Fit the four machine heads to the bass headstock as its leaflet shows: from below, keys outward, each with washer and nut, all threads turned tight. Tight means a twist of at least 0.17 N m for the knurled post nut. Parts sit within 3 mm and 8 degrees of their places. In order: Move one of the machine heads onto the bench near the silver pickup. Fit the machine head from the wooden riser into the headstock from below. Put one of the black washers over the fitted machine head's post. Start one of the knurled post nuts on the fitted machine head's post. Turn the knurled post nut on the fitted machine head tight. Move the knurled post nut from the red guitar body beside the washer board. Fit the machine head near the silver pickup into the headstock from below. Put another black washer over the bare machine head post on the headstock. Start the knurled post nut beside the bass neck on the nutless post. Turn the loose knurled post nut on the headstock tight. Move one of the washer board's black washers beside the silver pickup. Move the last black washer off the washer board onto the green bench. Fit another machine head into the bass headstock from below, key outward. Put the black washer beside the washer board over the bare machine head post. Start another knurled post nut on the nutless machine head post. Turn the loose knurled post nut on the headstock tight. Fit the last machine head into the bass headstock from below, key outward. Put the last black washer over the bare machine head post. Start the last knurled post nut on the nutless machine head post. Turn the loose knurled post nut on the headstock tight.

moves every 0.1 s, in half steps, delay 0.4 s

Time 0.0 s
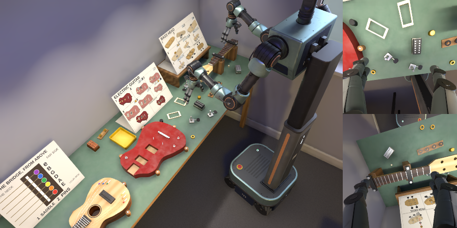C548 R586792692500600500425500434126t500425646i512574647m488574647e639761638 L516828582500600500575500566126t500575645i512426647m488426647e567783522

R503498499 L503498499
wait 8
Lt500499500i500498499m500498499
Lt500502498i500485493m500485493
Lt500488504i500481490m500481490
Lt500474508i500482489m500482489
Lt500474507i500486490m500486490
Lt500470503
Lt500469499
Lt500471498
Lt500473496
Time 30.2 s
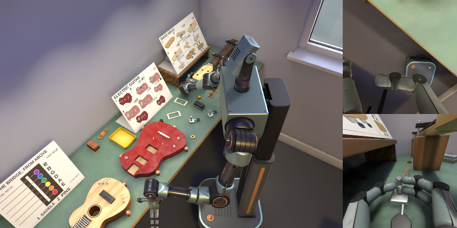C548 R528866679548516586587501451010t500485631i512511631m488511632e541803586 L456859405500600500504500600055t500472607i512400631m488400631e534814401

R498490493t500506497i500495498
R495490488
R494494481m500495497
R486496470
R478496459
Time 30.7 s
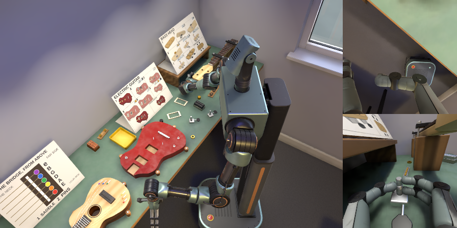C548 R528865679548516586587501451009t500486629i512511630m488511630e542803586 L456859405500600500504500600055t500472607i512400631m488400631e534814401

R474496452
R474496450
R472498449
R472496449
R475498448
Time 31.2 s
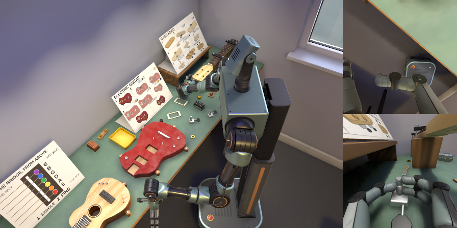C548 R524864672548516586587501451008t500486629i512511630m488511630e546805585 L456859405500600500504500600055t500472607i512400631m488400631e534814401

R476498446
R475498448
R471496453
R468496456
R465498459
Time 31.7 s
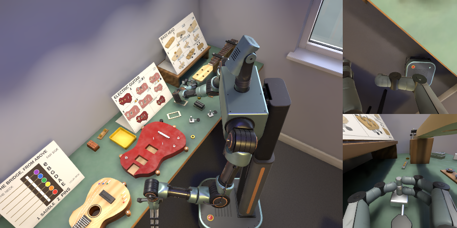C548 R516864658548516586587501451008t500486629i512511630m488511630e546809579 L456859405500600500504500600055t500472607i512400631m488400631e534814401

R465498465
R469498473
R477498480
R486500485
R493502489
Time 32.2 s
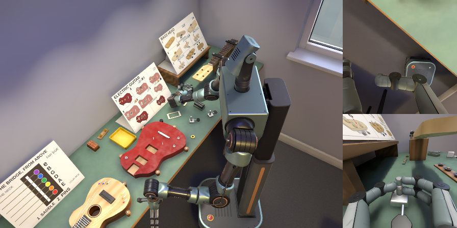C548 R507864646548516586587501451008t500486629i512511630m488511630e542811572 L456859405500600500504500600055t500472607i512400631m488400631e534814401

R498506493
R497504495
hold
R503498499
hold
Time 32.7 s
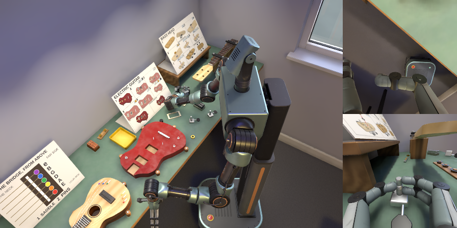C548 R502865642548516586587501451008t500486629i512511630m488511630e536811569 L456859405500600500504500600055t500472607i512400631m488400631e534814401

hold
hold
Rt500504498i500496498m500496498
Rt500501499i500499499m500499499
Rt500499500i500501500m500501500
Rt500498500i500502500m500502500
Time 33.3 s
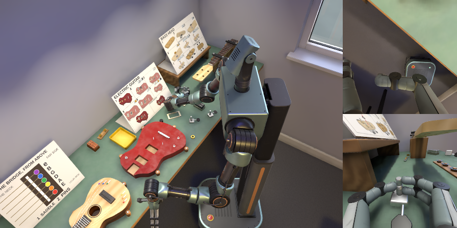C548 R502866642548516586587501451008t500486629i512511630m488511630e535811568 L456859405500600500504500600055t500472607i512400631m488400631e534814401

Rt500497500i500503500m500503500
Rt500496500i500504500m500504500
Rt500489500i500513500m500512500
Rt500488501i500514500m500514500
Ri500511500
hold
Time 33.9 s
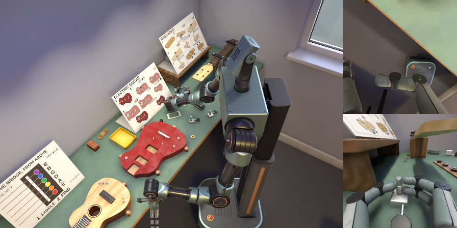C548 R502866642548516586587501451013t500483629i512513630m488513630e535811568 L456859405500600500504500600055t500472607i512400631m488400631e534814401

R501498498
R497490491
R493478483t500501499
R494466481
R494456481
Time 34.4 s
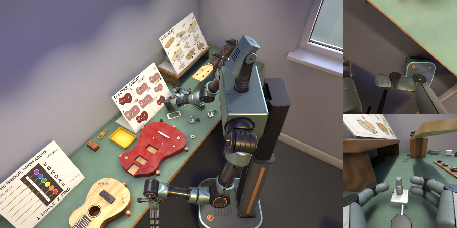C548 R502866642548516586587501451040t500470630i512527630m488527630e535811568 L456859405500600500504500600055t500472607i512400631m488400631e534814401

R493454483
R495454484501502504500
R499464485501506515500
R502478486502508526500
R506490489502510532500
